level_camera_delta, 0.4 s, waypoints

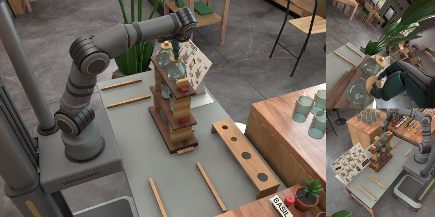R 34 559 926, 0 100 3, -10 -3 99, 15, tips 13 20 104, 13 58 106, 6 36 56. Base. Camera 1011, -2 67 74, 100 3 0

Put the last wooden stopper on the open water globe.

R500496499500500500501t499500500i500500500m500500505 B500500500
